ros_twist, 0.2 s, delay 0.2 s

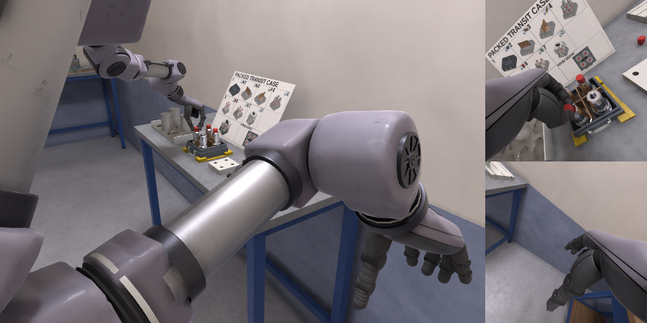R 284 -312 196, 0 0 -100, 100 0 0, 96, tips 15 -12 123, 26 105 124, 5 106 125, -16 106 122, -40 102 103. L 470 671 105, 3 -1 -100, -100 -1 -3, 10, tips 14 -33 124, 21 -58 126, 5 -58 125, -12 -43 55, -28 -40 51. Base. Camera -48 -494 501, 49 78 -40, 85 -53 -1

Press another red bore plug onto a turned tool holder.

right_twist: {linear: {x: 0.000, y: 0.000, z: 0.000}, angular: {x: 0.00, y: 0.00, z: 0.00}}
right_gripper: {position: 0.096}
right_thumb: {thumb_x: 0.000, thumb_y: 0.000, thumb_z: 0.000}
right_index: {index_x: 0.000, index_y: 0.000, index_z: 0.000}
right_middle: {middle_x: 0.000, middle_y: 0.000, middle_z: 0.000}
right_ring: {ring_x: 0.000, ring_y: 0.000, ring_z: 0.000}
right_little: {little_x: 0.000, little_y: 0.000, little_z: 0.000}
left_twist: {linear: {x: -0.011, y: -0.005, z: -0.028}, angular: {x: 0.00, y: 0.00, z: 0.00}}
left_gripper: {position: 0.000}
left_thumb: {thumb_x: 0.006, thumb_y: -0.035, thumb_z: -0.025}
left_index: {index_x: -0.005, index_y: 0.016, index_z: -0.010}
left_middle: {middle_x: 0.000, middle_y: 0.016, middle_z: -0.011}
left_ring: {ring_x: 0.000, ring_y: 0.000, ring_z: 0.000}
left_little: {little_x: 0.000, little_y: 0.000, little_z: 0.000}
cmd_vel: {linear: {x: 0.000, y: 0.000}, angular: {z: 0.00}}
